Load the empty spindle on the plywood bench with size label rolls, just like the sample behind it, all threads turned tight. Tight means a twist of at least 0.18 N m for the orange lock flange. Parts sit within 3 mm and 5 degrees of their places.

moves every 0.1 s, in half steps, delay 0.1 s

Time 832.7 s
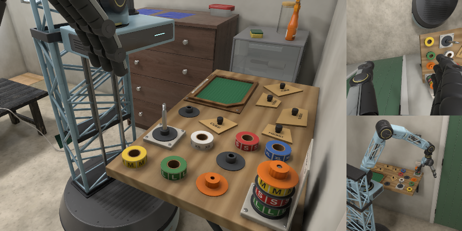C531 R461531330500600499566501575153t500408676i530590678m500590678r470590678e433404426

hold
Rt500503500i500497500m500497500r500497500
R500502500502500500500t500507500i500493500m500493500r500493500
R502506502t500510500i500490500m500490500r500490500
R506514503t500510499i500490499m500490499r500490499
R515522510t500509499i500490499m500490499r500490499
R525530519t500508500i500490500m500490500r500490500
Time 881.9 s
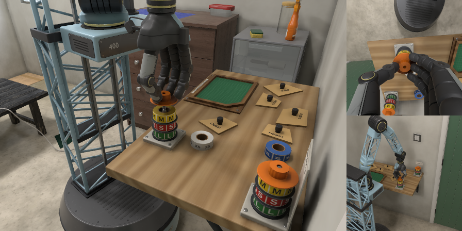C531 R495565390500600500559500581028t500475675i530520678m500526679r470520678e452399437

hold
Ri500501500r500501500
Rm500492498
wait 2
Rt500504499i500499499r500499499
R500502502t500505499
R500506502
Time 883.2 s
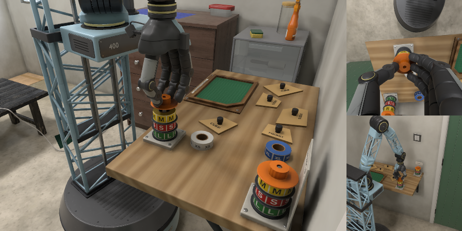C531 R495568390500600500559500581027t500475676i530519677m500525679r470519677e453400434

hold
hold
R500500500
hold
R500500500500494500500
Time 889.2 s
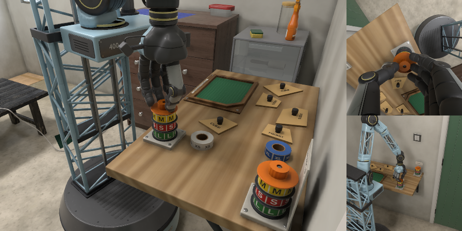C531 R495571390500600500457500590027t500475676i530521678m500525679r470521678e492405454

R500498498500518500500t500504499i500499500m500492498r500499500
Rt500506499
Ri500498500r500498500
R500500500500498500500t500505499
R500498500t500502499i500500499m500496499r500500499
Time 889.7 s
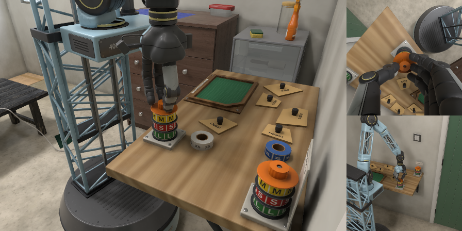C531 R495571390500600500469500595026t500476676i530519678m500525679r470519678e494406455

R500496500t500499500i500501500m500500499r500501500
R500494500t500499500i500502500m500501500r500502500
R500494502t500499500i500502501r500502501
R500496502500484500500t500498500i500503500m500501500r500503500
R500498500500462500500t500497500i500503500m500502500r500503500
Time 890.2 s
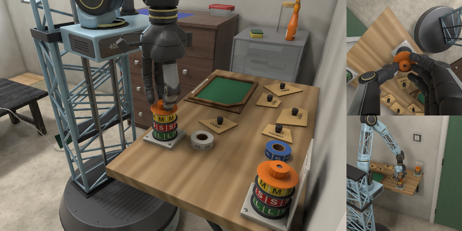C531 R495570390500600500468500595029t500474676i530521678m500527679r470521678e493406455

R500500500500434500500t500494500i500507500m500505500r500507500
R498500500500410500500t500495500m500503500
R498500500500398500500i500505500m500501499r500505500
R500500500500396500500i500503500r500503500
R500500502500396500500
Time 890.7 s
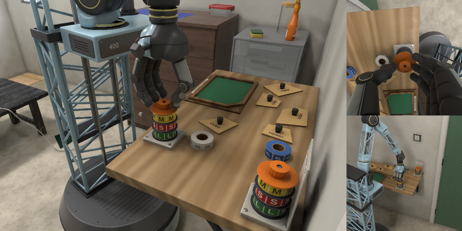C531 R495570390500600500409500542038t500469676i530528678m500530678r470528678e485403451

R500500502502398498500
R498500502502398498500
R500500500500398500500
R500500500500398500500
R500500500502398500500
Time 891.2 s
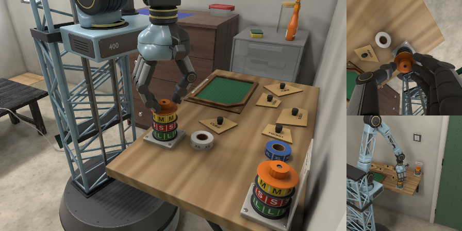C531 R496570391500600500408500461038t500468676i530529678m500529678r470529678e478402448

R498500500502398500500
R498500500500398498500
R498500502500400498500
R498498500502402500500
R500498500502404500500
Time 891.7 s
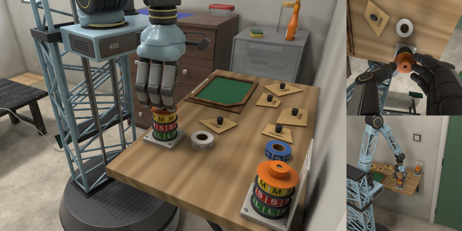C531 R495570391500600500475500403038t500468676i530529678m500529678r470529678e472401444

R500500500502402500500
R498500500500402498500
R498500498500402498500
R498500500502402500500
R500500500502402500500
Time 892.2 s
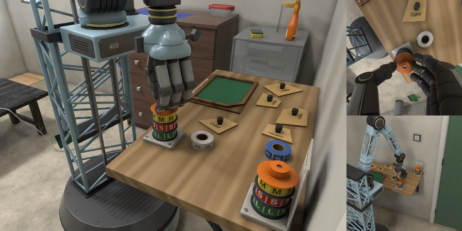C531 R495570391500600500559500420038t500468676i530529678m500529678r470529678e466400441

R500500498500404500500
R498500498500404498500
R500500500502402500500
R500500500502402500500
R500500498500402500500
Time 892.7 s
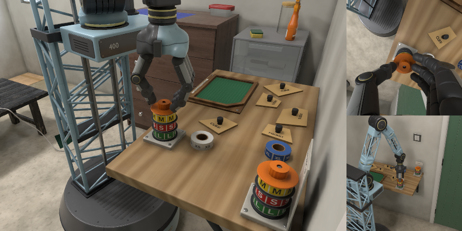C531 R495570391500600500600500495038t500468676i530529678m500529678r470529678e461401437

R500500498500400498500e471502482
R500500498500398498500
R500500498502398500500
R500500502502398500500
R502500500500398500500
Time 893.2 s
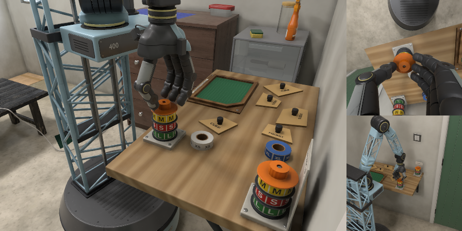C531 R495570390500600500565500576038t500468676i530529678m500529678r470529678e455401433

R500500500500398498500
R500500500502398498500
R500500500502398500500
R502500500500398500500
R502500502500396498500
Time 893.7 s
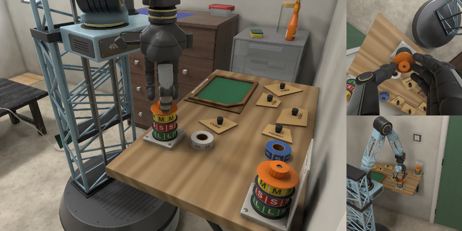C531 R495570390500600500478500598038t500468676i530529678m500529678r470529678e447402428

R500500500500398498500
R498500498500414500500
R500500500500432500500e469512476
R502500502502452500500
hold
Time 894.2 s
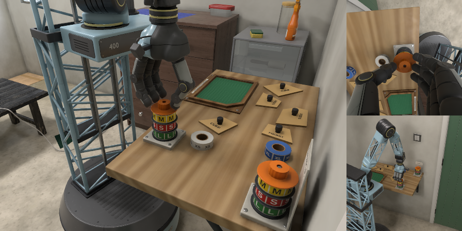C531 R496570390500600500416500555038t500468676i530529678m500529678r470529678e439405423

R500500500500494500500
hold
hold
R500502500500498500500t500504500i500497500m500497500r500497500e489506493
R502504500500496500500t500505500i500496500m500495500r500496500e484508488
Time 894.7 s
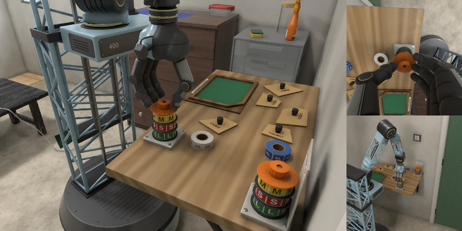C531 R495570390500600500413500549038t500468676i530529678m500529678r470529678e438405421

R500504498500496500500t500505500i500496500e484508486
R500502498500496500500t500505500i500496500m500495500r500496500e488506487
R502502500t500504500i500496500m500501500r500496500
R502502500500504500500i500496500m500501500r500496500
R500502500500516500500t500503499i500500499m500497499r500500499
